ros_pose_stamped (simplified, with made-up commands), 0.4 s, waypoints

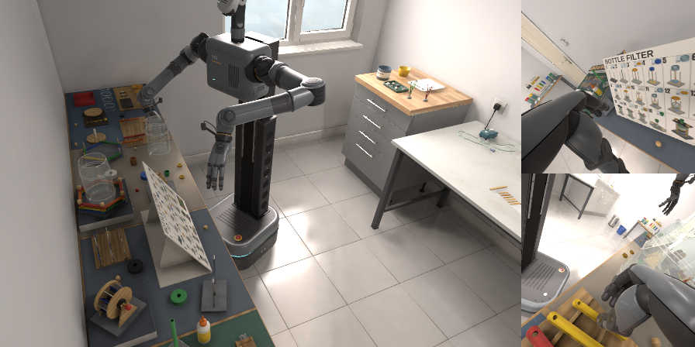R 276 -363 36, 1 4 -100, 25 97 4, 20, tips 17 28 124, 25 66 125, 6 65 124, -13 40 67. L 544 340 272, 0 1 -100, -87 -50 0, 96, tips 17 13 122, 29 -106 123, 6 -107 125, -18 -107 121. Base. Camera 1332 1136 1143, -64 -47 -61, -63 78 6
right_pose: {position: {x: 0.2763, y: -0.3628, z: 0.0364}, orientation: {x: 0.126, y: 0.992, z: 0.020, w: 0.004}}
right_gripper: {position: 0.0204}
right_thumb: {thumb_x: 0.0170, thumb_y: 0.0282, thumb_z: 0.1239}
right_index: {index_x: 0.0252, index_y: 0.0656, index_z: 0.1249}
right_middle: {middle_x: 0.0056, middle_y: 0.0646, middle_z: 0.1245}
right_ring: {ring_x: -0.0131, ring_y: 0.0403, ring_z: 0.0666}
left_pose: {position: {x: 0.5438, y: 0.3403, z: 0.2716}, orientation: {x: -0.865, y: 0.502, z: 0.004, w: 0.002}}
left_gripper: {position: 0.0960}
left_thumb: {thumb_x: 0.0169, thumb_y: 0.0126, thumb_z: 0.1220}
left_index: {index_x: 0.0291, index_y: -0.1060, index_z: 0.1235}
left_middle: {middle_x: 0.0056, middle_y: -0.1069, middle_z: 0.1246}
left_ring: {ring_x: -0.0180, ring_y: -0.1070, ring_z: 0.1210}
base: {forward: 0.0000, left: 0.0000, turn_left: 0.000}

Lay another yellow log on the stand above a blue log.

right_pose: {position: {x: 0.2713, y: -0.3694, z: 0.0424}, orientation: {x: 0.129, y: 0.992, z: 0.008, w: 0.005}}
right_gripper: {position: 0.0184}
right_thumb: {thumb_x: 0.0171, thumb_y: 0.0298, thumb_z: 0.1232}
right_index: {index_x: 0.0250, index_y: 0.0651, index_z: 0.1249}
right_middle: {middle_x: 0.0056, middle_y: 0.0653, middle_z: 0.1244}
right_ring: {ring_x: -0.0134, ring_y: 0.0402, ring_z: 0.0649}
left_pose: {position: {x: 0.5437, y: 0.3402, z: 0.2714}, orientation: {x: -0.864, y: 0.504, z: 0.003, w: 0.004}}
